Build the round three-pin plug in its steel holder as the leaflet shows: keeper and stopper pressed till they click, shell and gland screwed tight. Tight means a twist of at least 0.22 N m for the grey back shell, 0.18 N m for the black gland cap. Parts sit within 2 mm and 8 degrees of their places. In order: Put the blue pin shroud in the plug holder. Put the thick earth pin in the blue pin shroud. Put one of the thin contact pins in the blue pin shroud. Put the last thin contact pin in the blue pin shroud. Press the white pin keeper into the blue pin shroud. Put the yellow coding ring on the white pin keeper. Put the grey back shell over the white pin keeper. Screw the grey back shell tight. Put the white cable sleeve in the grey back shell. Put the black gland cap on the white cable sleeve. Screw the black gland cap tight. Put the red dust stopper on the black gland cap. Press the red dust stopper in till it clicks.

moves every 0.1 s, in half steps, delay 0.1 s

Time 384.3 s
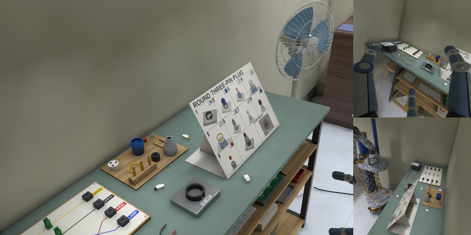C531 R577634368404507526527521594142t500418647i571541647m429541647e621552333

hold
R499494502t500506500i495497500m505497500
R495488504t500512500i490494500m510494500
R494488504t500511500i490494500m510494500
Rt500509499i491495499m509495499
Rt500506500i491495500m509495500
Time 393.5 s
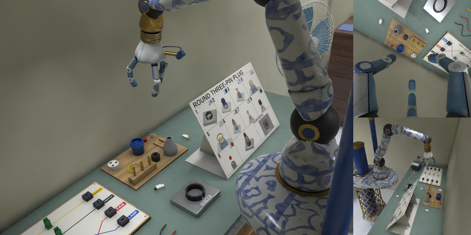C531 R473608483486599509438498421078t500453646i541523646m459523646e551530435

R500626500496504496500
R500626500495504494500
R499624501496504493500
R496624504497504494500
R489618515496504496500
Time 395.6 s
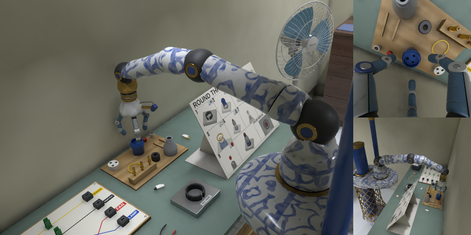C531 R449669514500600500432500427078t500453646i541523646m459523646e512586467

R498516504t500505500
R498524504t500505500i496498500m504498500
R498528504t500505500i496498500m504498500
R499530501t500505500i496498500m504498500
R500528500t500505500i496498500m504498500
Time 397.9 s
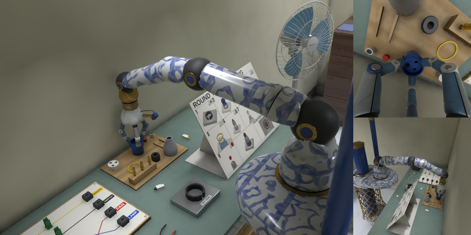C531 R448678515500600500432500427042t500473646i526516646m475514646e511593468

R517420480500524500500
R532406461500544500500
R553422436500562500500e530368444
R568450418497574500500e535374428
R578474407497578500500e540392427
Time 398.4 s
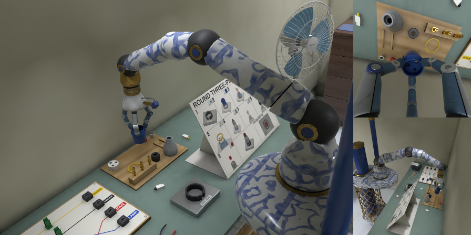C531 R455659507499600501413500451042t500473646i526515646m475514646e516568461

R582490403497578497500
R582498400497578497500
R582500400497578497500
R584500401497578497500
R582500403497578497500
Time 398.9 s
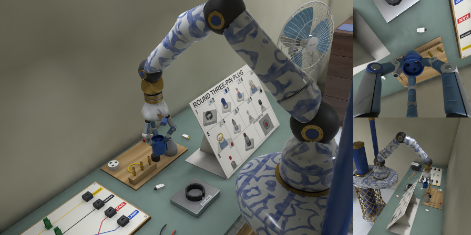C531 R476656481499600501403499523042t500473646i526515646m475514646e528543440

R581500401497578497500i481486491
R579504403499576499500
R573524411499568499500
R562546426497554497500
R538556455497532497500
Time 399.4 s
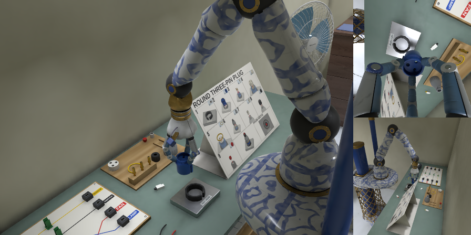C531 R497658454499600501441499581042t500473646i526515646m475514646e541532425

R515552481499512499500
R504532496
R500510500500500500500
hold
hold
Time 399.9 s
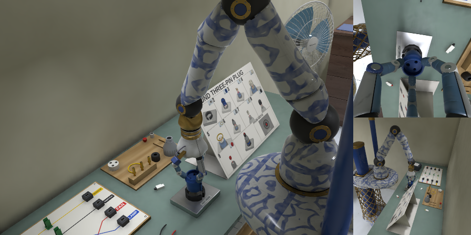C531 R502669448500600500454500589042t500473646i526515646m475514646e535535424

hold
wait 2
R501504499499500501500
R503508497496500501500
R503510497
R501510499
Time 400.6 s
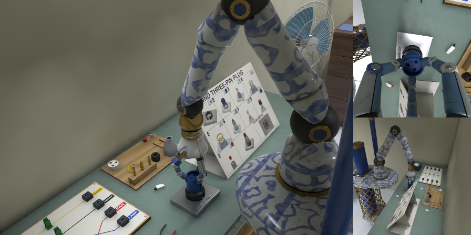C531 R503670448499600499454501589042t500473646i526515646m475514646e535535426

R500512500
R500516500
R500518500
R500516500
R500512500
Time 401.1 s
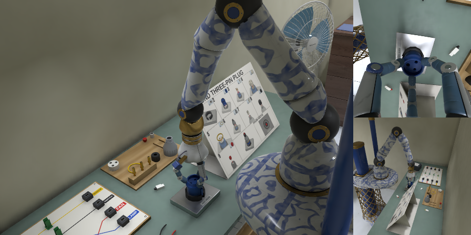C531 R503674448499600498453501588042t500473646i526515646m475514646e532537427

R500508500
R500504500
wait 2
Rt500508497i489493496m509494497
R500502500t500499500i499500500m501500500
Ri501500500m499500500
R500498500t500499500i501501500m499501500
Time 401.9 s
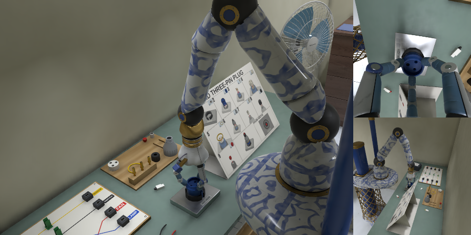C531 R503676448499600498453501588044t500471646i527515646m474515646e530539429

R500494500t500499500i501501500m498501500
R500488500t500498500i502501500m498501500
R500476500t500493500i505503500m495503500
R500468500i504502500
R501478501i502501500
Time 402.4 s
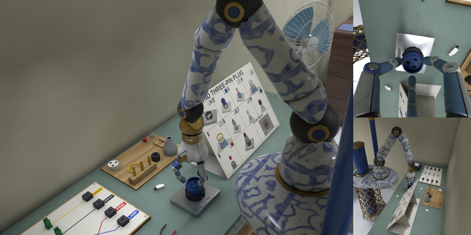C531 R502672448499600498453501588053t500466646i531518647m471517646e533537427

hold
hold
hold
R491478505500498500500t500502500i497499500m502499500
R476462516500496500500t500508500i492496500m506496500
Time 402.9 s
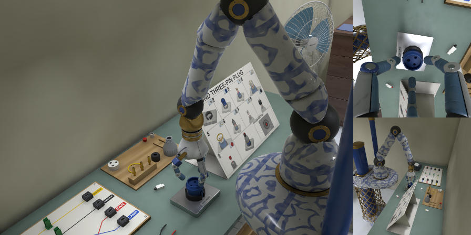C531 R502670448499600498453501588058t500463646i532518647m468518646e535536426

R448472535500492500500t500511500i489494500m510494500e487508498
R419488556500488500500t500503500i499499499m501499500
R404498564501484499500t500505499i493496498m507496499
R401500567503482500500t500502500i498499500m501500500
R401500567501482501500t500504501m503498501
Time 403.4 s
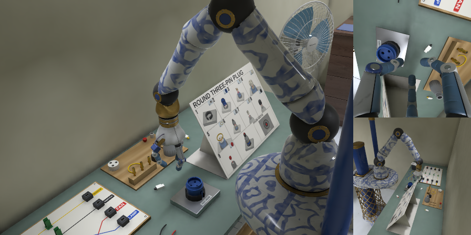C531 R484664461500600499444501583040t500472646i524514646m476514646e529540428

R401500567501482501500t500501500m501500500
R404502567503484503500t500507497i491495496m510494496
R412506560503486503500t500501500i499499500m502499500
R441524539t500504499i496497498m504498499
R473538518t500507498i492495497m508496497
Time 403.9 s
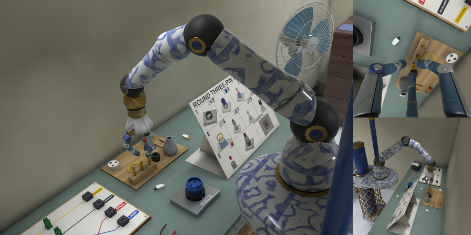C531 R459666478501600500432501574028t500477645i518511645m481511645e514555438

R494526505t500498501i502502501m498501501
R499508501
hold
R500500500500498500500t500498501
hold
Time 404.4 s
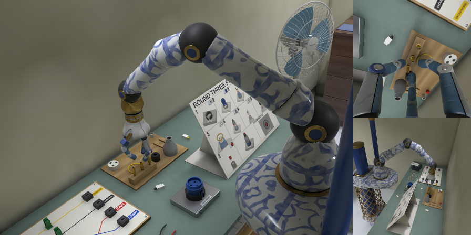C531 R457670479500600500432500573031t500476647i520512646m480512646e511560440

hold
hold
R499510499t500506500i497498501m504498501
R497522497
R496528498t500506500i496497500m504498500
R499526499t500506500i495497500m505497500
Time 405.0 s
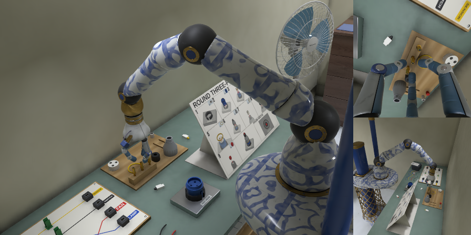C531 R457673479500600500432500573027t500480647i519511647m481511647e510562440

R500520500t500505500i495497500m505497500
R500510500t500506500i495497500m505497500
R500504500t500506500i495497500m505497500
Rt500505500i495497500m505497500
Rt500506500i495497500m505497500
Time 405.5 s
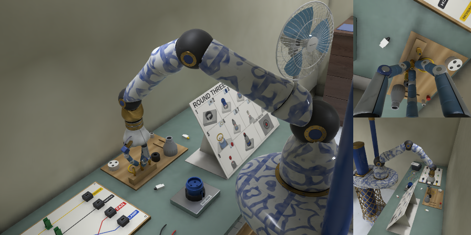C531 R456677479500600500432500573011t500488647i513507647m488507647e509565441

Rt500506499i495497499m506497499
Rt500503498i496497497m505497497
Rt500506496i491495494m509495494
R500496500i490494493m510494493
R500476500t500507496i491495494m509495494
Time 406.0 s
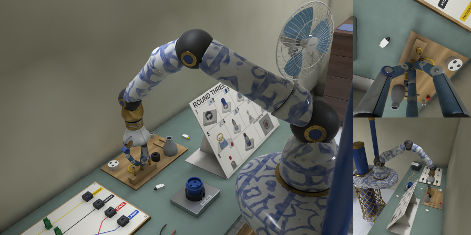C531 R456677479500600500432500573005t500491647i510506647m491506647e509565441

R503452500i491496495
R507426496
R515408490500498500500
R537410475500494500500
R560426460500494500500
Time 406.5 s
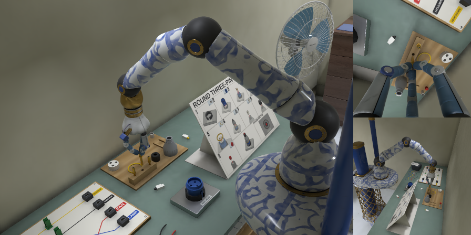C531 R458662478499600500431500573004t500492646i510506646m491506647e515555438

R578452446500494500500e563430457
R590478439499494499500
R593494436500494497500
R596498436500492497500
R596500433499492499500
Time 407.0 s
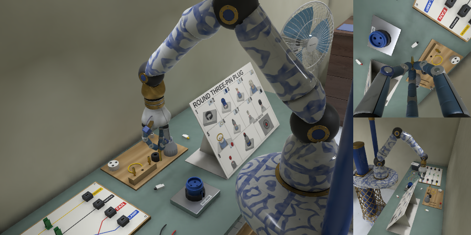C531 R479651464499600501427499568004t500492646i510506646m491506647e533537428

R594502435499494499500
R587512441499496496500
R574522450499496496500
R543536470
R515542490
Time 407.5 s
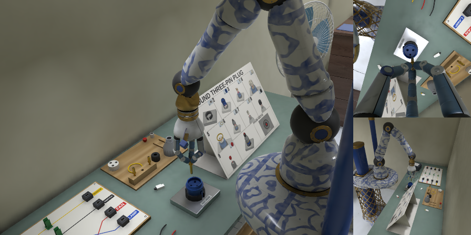C531 R502653447499600500424499564004t500492646i510506646m491506647e550528423

R503528500
hold
hold
hold
hold
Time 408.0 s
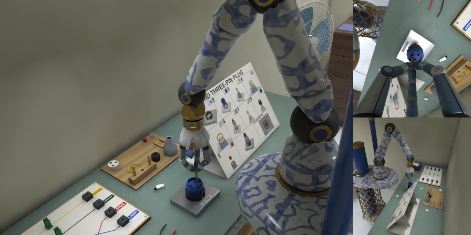C531 R505659446500600500423500564004t500492646i510506646m491506647e546530423

R500500500
hold
hold
R501508499500500503500
R503518497
R503518500500500503500
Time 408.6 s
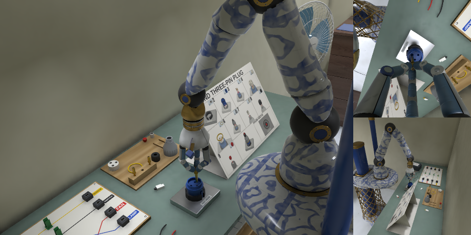C531 R504660446499600500423499564004t500492646i510506646m491506647e545530423

R501512501
R500510500
R499514499
R500522500
R500528500
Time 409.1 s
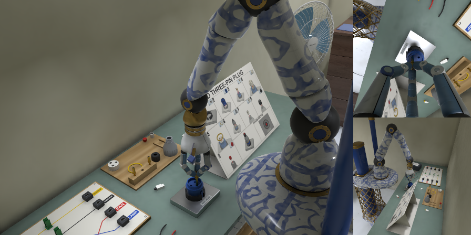C531 R505664445498600500423499564004t500492646i510506646m491506647e542531425

R500530500
R500530500
R500522500
R500512500
hold
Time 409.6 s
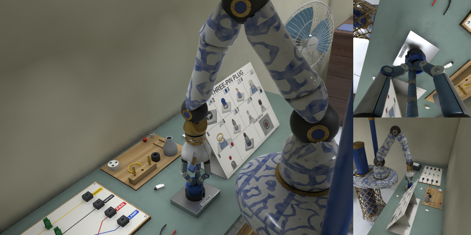C531 R505672446498600500423499564004t500492646i510506646m491506647e535535428

R500502500
hold
Ri491497496m508494495
R500500500500498500500t500504498i493497497m506495497
R500500500500494500500t500501499i498499499m502498499
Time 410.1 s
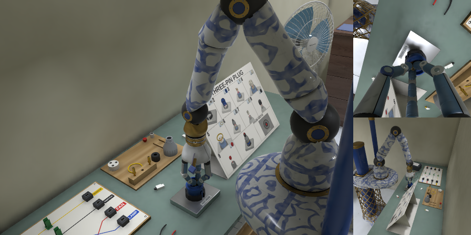C531 R505673445498600500423499564004t500492646i510506646m491506647e535536428

R500500500500492500500t500499500i501500500m500501500
R500496500500494500500t500499500m499501500
R500490500t500498500i502501500m499501500
R499472501t500498500m498501500
R491454505t500493500i505503500m495503500
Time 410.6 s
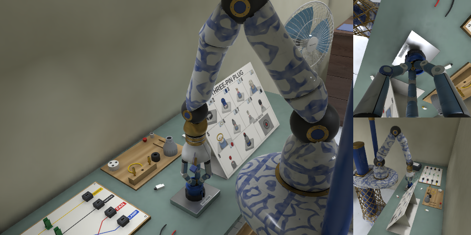C531 R505672446498600500420499560008t500490646i512507647m489507647e536535428

R461458519500502500500t500488500i509505499m491505499
R429472534500504500500t500488500i509505500m491505500
R405488544500504497500i506503500
R398496548500506497500
R398500548500506500500e438544512
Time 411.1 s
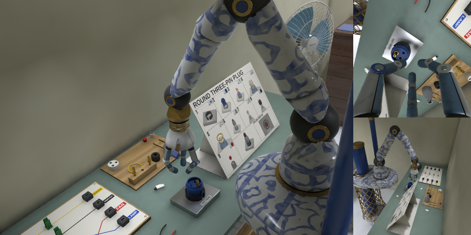C531 R491663452499600500422499562030t500477646i520512646m480512647e535536427

R399500549501506501500e440548514
R397500549501506501500e441552518
R397500549501506501500e442558522
R402506547500506503500e446564524
R416516540500504503500e450566525
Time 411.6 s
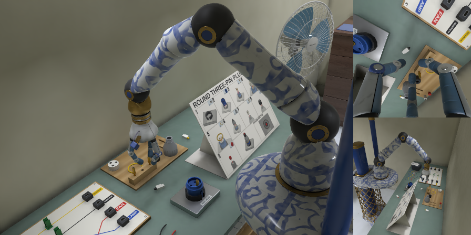C531 R463663466501600500425501566032t500476646i521512647m479513647e517550432

R448530525
R478540511
R494526503
hold
R501502499
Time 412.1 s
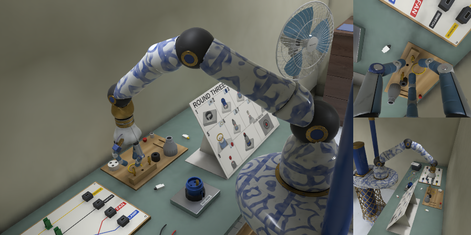C531 R450670472500600500426500568032t500476646i521512647m479513647e509562436

hold
R500500500
hold
hold
R500510500t500502500i497499500m503498499
R499522501501502499500t500504500i496498500m505497499
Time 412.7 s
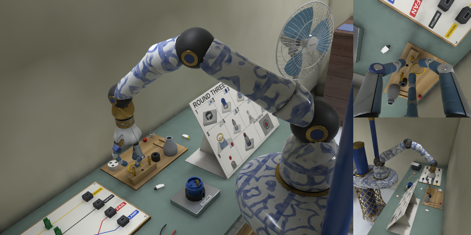C531 R450670472499600500426500568032t500476646i521512647m479513647e509562436

R499528501t500504500i496498500m505497500
R500526500500500500500t500504500i496497500m504497500
R500518500t500504500i496497500m504497500
R500510500t500504500i496497500m504497500
R500504500t500504500i495498500m504498500
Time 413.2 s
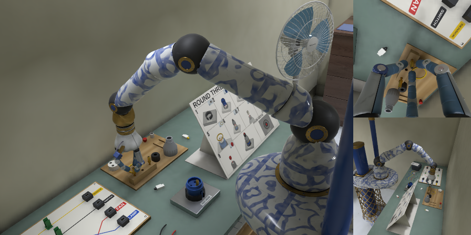C531 R450677472500600500427500568019t500482646i515508647m485508647e507566437

R501502501t500504500i495498500m504498500
Rt500504500i495498500m505497500
Rt500504500i495497500m505497500
Rt500504500i495497500m505497500
Rt500501500i498499499m502499499
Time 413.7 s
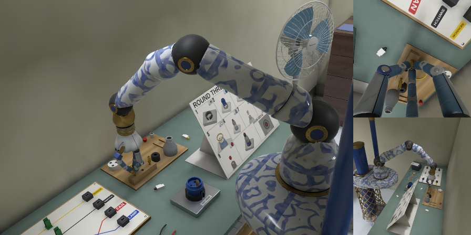C531 R450677472500600500427500568007t500487647i509506647m491505647e506566437

Rt500503498i495497496m506497496
Rt500506496i491495494m509495494
hold
hold
R500476500
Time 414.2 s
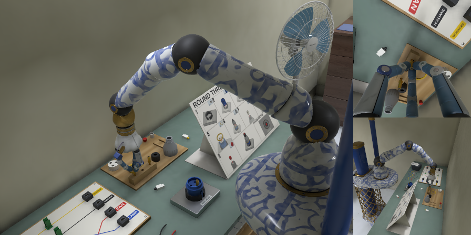C531 R450677472500600500427500568005t500488646i508505646m492505646e506566437

R501450499i492495496
R507426496500496500500
R513410494500490500500
R538410485499484499500
R565424474499476499500
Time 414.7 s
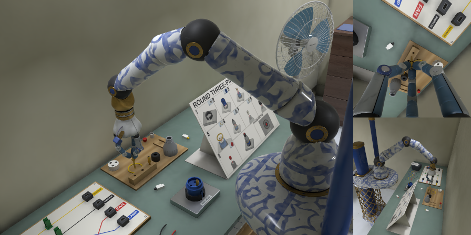C531 R452660471499600500423499564005t500488646i508505647m492505646e512557435

R587452465500472497500
R599478460500472497500
R603492459499472499500
R607498458499472499500
R607500458500472497500
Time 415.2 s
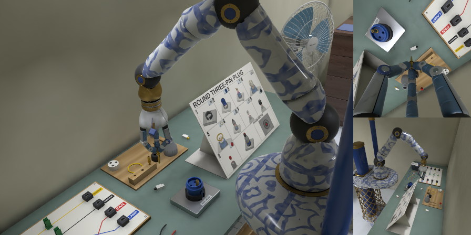C531 R477651461499600500410499543005t500488646i508505647m492505646e531538430

R604502458500474497500
R596512463500478497500
R582524469500482497500
R548536481497490497500
R516540494
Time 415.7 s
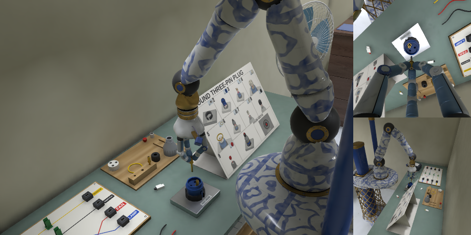C531 R502654451499600501403499523005t500488646i508505647m492505646e549529426

R501526499
R501508499
hold
hold
R499500501
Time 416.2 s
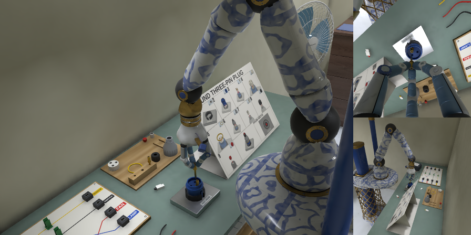C531 R503659450500600500403500523005t500488646i508505647m492505646e545530428

Ri492495495m507495496
hold
hold
R499510501500500503500
R497518503
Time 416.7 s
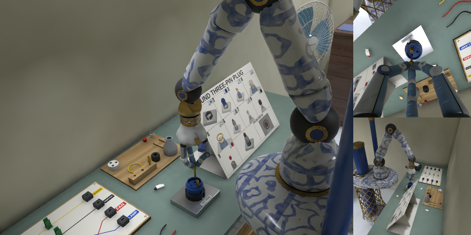C531 R503659451500600500403500523005t500488646i508505646m491504646e545531428

R497518503500500503500
R499512501
R501512501
R500514500
R500522500
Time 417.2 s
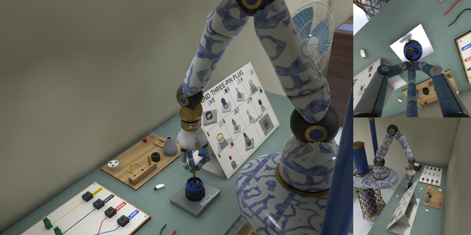C531 R502664451499600499403499523005t500488646i508505646m491504646e542532429

R500528500
R500530500
R500530500
R500522500
R500512500
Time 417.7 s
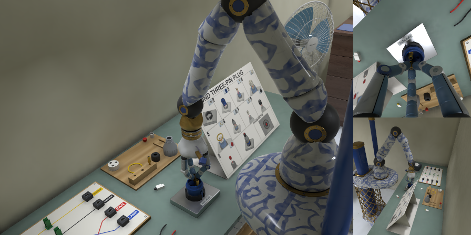C531 R502672451499600499403499523005t500488646i508505646m491504646e536536432

R500504500
hold
hold
R500500500500494500500t500503499i497498498m504498498
R500500500500490500500t500501500i499500500m501500500
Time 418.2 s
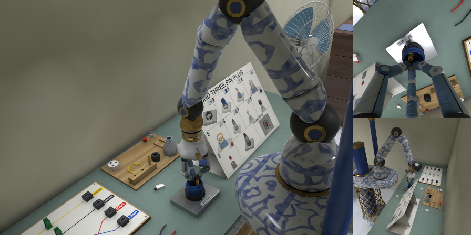C531 R502673451498600499403499523005t500488646i508505646m491504646e535537433

R500496500t500499500i501500500m499500500
R500490500t500498500i501501500m498501500
R499470501t500498499i502501499m498501499e519486483
R491450508500504500500t500497500i502501500m498501500
R463456533500518500500t500492500i509505500m491505500
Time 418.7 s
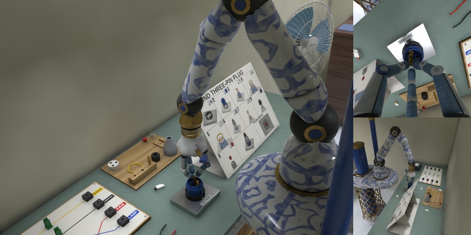C531 R502668451498600499402499519009t500485646i510506646m489505646e537535432

R430476563499534499500t500490500i511506500m490507500
R412492576499544499500t500493500
R410498580501546499500
R410498580503548500500
R408500580501548501500
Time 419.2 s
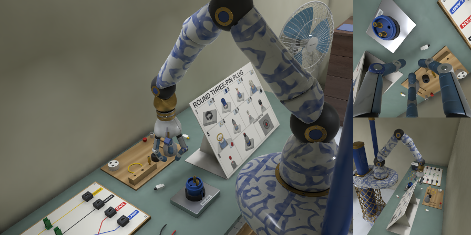C531 R482663469500600500415500552032t500476646i521512646m480512646e529540434

R412506579501546501500
R421512571501540501500
R446528545501524501500
R478542520501510501500
R495530507
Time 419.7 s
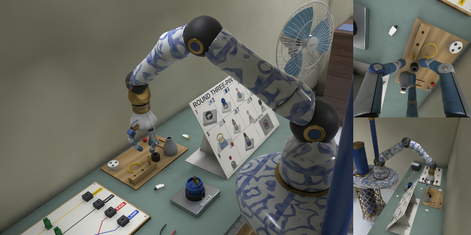C531 R463667486501600500436501577033t500476646i521512646m479512646e514557442

R499510501
hold
R501500499
hold
hold
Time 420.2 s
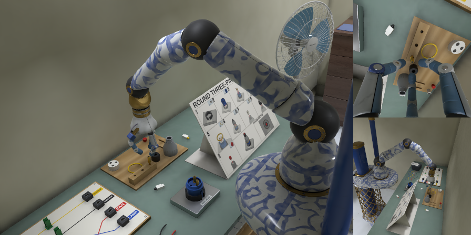C531 R463670486500600500437500577033t500476646i521512646m479512646e513559443

hold
R500512500t500504500i496498500m504498500
R501522501
R501528501t500504500m504498500
R500528500t500504500i496498500m504498500
R500520500t500504500i496498500m504498500
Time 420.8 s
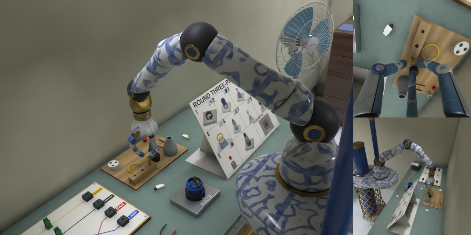C531 R463674487500600500437500577025t500479646i518510646m482510646e512562444

R500510500t500504500i496498500m504497500
Rt500504500i496498500m504497500
R500500500t500504500i496498500m504497500
Rt500504500i496498500m504498500
Rt500504500i496498500m504498500
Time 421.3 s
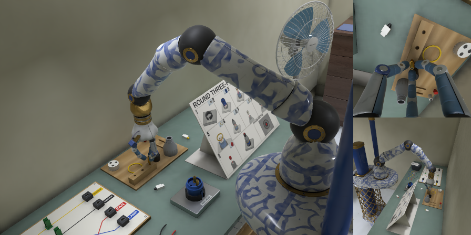C531 R463677486500600500437500577013t500485646i513508647m488507647e511563444

Rt500504500i496497500m504498500
Rt500504500i496497500m505497500
Rt500501499i497498498m503498498
Rt500504497i493496495m507496495
Rt500506496i491495494m508495494
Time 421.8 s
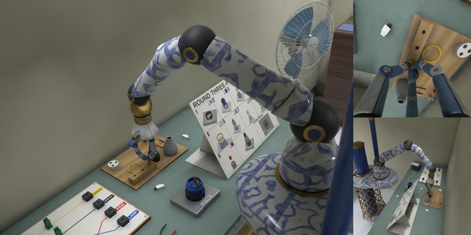C531 R463677486500600500437500577006t500489647i510506648m491505648e511563444

Ri492496495m508496495
hold
hold
R500474500m507496496
R501444499
